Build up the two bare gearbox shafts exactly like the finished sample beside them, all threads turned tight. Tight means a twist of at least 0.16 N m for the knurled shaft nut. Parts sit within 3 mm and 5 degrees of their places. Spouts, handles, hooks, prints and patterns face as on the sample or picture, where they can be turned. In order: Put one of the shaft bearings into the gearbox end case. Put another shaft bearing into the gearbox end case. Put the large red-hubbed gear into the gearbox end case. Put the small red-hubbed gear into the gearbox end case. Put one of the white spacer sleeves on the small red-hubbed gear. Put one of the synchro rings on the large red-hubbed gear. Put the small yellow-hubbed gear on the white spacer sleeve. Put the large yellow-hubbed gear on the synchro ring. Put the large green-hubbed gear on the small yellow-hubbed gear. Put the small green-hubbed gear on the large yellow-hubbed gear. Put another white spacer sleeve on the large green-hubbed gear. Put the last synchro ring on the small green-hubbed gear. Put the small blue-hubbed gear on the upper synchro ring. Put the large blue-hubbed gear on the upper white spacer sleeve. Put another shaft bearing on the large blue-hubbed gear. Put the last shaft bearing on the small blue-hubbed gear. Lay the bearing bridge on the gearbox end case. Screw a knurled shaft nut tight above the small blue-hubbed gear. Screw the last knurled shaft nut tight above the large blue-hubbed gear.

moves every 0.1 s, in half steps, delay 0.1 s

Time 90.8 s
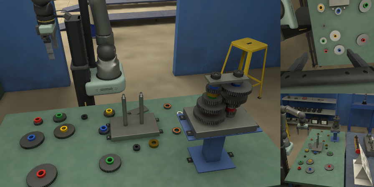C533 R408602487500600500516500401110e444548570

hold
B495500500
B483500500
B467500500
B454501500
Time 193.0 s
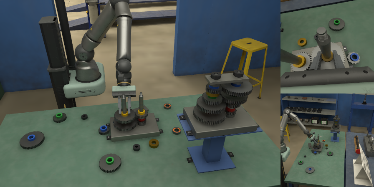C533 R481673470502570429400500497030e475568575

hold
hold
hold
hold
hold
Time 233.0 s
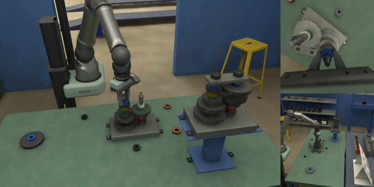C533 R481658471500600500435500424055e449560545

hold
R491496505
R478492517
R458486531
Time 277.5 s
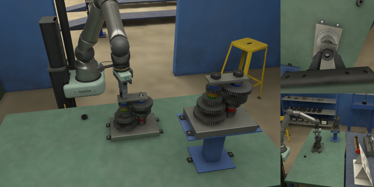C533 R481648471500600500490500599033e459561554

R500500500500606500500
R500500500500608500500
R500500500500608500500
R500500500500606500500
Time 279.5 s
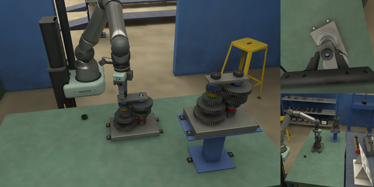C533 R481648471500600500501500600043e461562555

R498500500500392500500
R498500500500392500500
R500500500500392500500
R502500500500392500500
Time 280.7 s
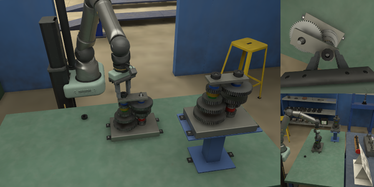C533 R481648471500600500438500421043e446557549

R500500500500392500500
R500500500500392500500
R500500500500392500500
R500500500500392500500
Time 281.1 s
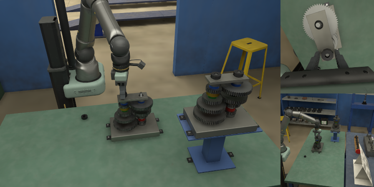C533 R481648471500600500517500401043e443557547

R500500500500392500500
R500500500500392500500
R500500500500394500500
R500500500500392500500
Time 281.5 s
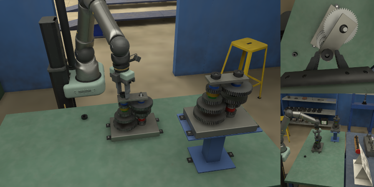C533 R481648471500600500589500455043e440557545

R500500500500392500500
R500500500500396500500
R500500500500408500500
R500500500500428500500
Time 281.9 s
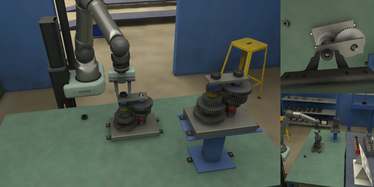C533 R481648471500600500598500520043e437557543

R500500500500460500500
R500500500500486500500
hold
hold
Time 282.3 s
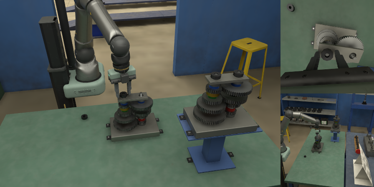C533 R481648471500600500592500538043e436557543

R500500500500514500485
R500500500500528500500
R500500500500546500500
R500500500500564500500
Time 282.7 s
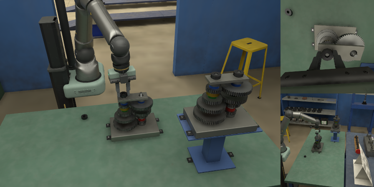C533 R481648471500600500598500518032e437557543

R500500500500582500500
R500500500500596500493
R500500500500600500504
R500500500500602500500
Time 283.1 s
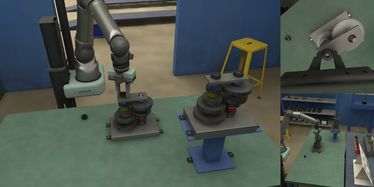C533 R481648471500600500587500451032e439557545

R500500500500602500500
R500500500500602500500
R500500500500602500500
R500500500500602500500
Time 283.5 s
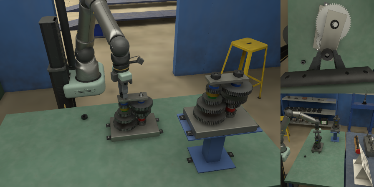C533 R481648471500600500518500402032e442557547

R500500500500602500500
R500500500500602500500
R500500500500602500500
R500500500500602500500
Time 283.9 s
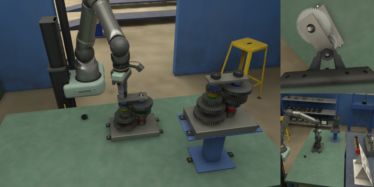C533 R481648471500600500443500418032e446557548

R500500500500602500500
R500500500500602500500
R500500500500602500500
R500500500500602500500
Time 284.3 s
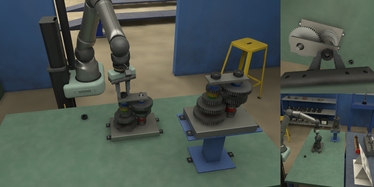C533 R481648471500600500402500482032e449558550

R500500500500602500500
R500500500500602500500
R500500500500602500500
R500500500500602500500
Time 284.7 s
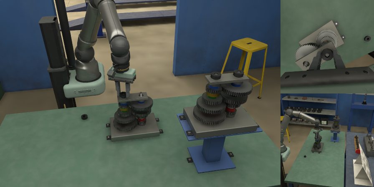C533 R481648471500600500413500549032e453559552

R500500500500602500500
R500500500500602500500
R500500500500602500500
R500500500500600500500
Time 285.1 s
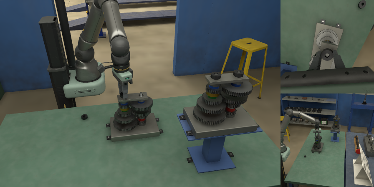C533 R481648471500600500472500596032e459561554

R500500500500602500500
R500500500500602500500
R500500500500602500500
R500500500500602500500
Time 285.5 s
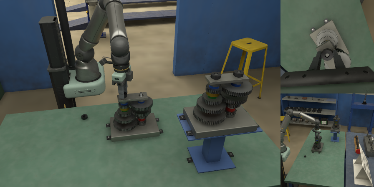C533 R481648471500600500548500588032e465564557

R500500500500602500500
R500500500500598500500
R500500500500586500500
R500500500500570500500e538526510
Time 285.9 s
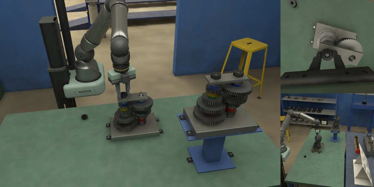C533 R481648471501600500596499527032e472568559

R500500500500540500500
hold
hold
R500500500500486502511
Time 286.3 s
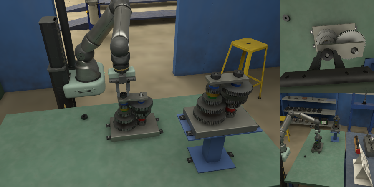C533 R481648471500600500599500517031e476571560

R500500500500472500500
R500500500500454500500
R500500500500434500500
R500500500500416500500
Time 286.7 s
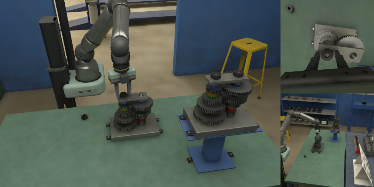C533 R481648471500600500587500549042e472568559

R500500500500402500500
R500500500500396500500
R500500500500396500500
R500500500500396500500
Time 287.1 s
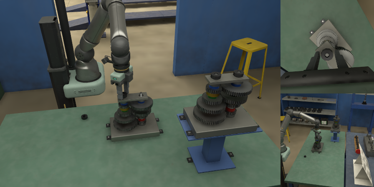C533 R481648471500600500528500596042e464564556

R500500500500396500500
R500500500500396500500
R498500500500396500500
R498500500500396500500
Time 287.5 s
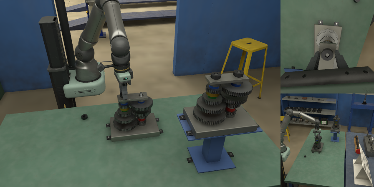C533 R481648471500600500442500581042e458561554

R500498500500396500500
R502500500500396500500
R500500500500394500500
R500500500500396500500
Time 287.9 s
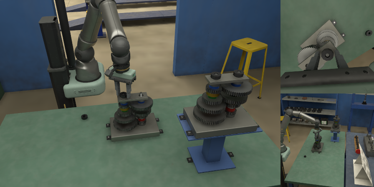C533 R481648471500600500403500524042e452559552

R500500500500396500500
R500500500500396500500
R500500500500396500500
R500500500500396500500
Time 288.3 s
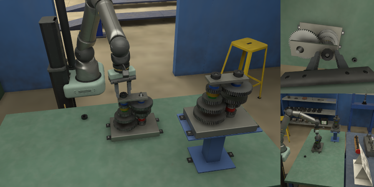C533 R481648471500600500421500439042e448558550

R500500500500394502500
R500500500500396500500
R500500500500396500500
R500500500500396500500
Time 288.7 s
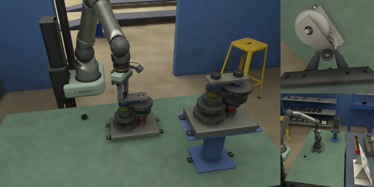C533 R481648471500600500479500402042e445557548

R500500500500396500500
R500500500500394500500
R500500500500396500500
R500500500500396500500
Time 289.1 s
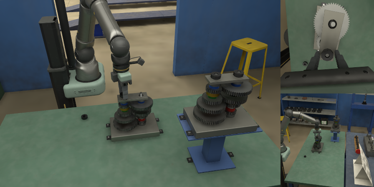C533 R481648471500600500556500417042e441557546

R500500500500396500500
R500500500500396500500
R500500500500398500500
R500500500500410500500
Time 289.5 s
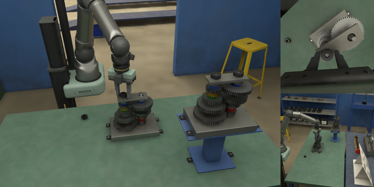C533 R481648471500600500598500482042e439557544

R500500500500430500500
R500500500500460500500
hold
hold
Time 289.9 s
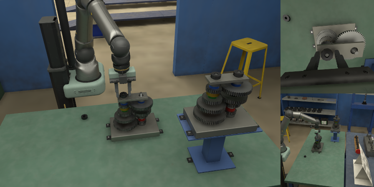C533 R481648471500600500599500516042e437557544

R500500500500514500486
R500500500500530500500
R500500500500548500500
R500500500500566500495
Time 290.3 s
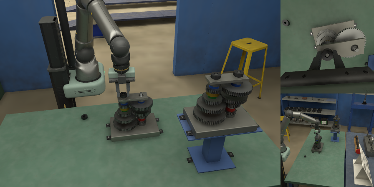C533 R481648471500600500599500488031e438557544

R500500500500586500500
R500500500500600500500
R500500500500606500500
R500500500500608500500
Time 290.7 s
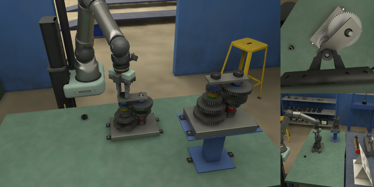C533 R481648471500600500571500430031e441557546

R500500500500606500500
R500500500500606500500
R500500500500608500500
R500500500500608500500
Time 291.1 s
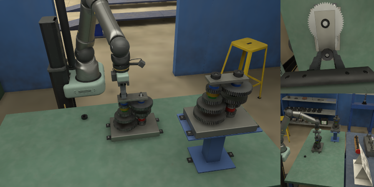C533 R481648471500600500486500401031e444557547

R500500500500606500500
R500500500500606500500
R500500500500608500500
R500500500500608500500
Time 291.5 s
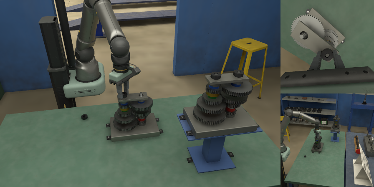C533 R481648471500600500425500434031e448558549

R500500500500606500500
R500500500500606500500
R500500500500608500500
R500500500500608500500
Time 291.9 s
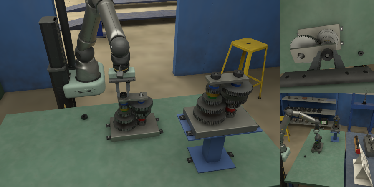C533 R481649471500600500402500521031e452559551

R500500500500606500500
R500500500500606500500
R500500500500606500500
R500500500500608500500
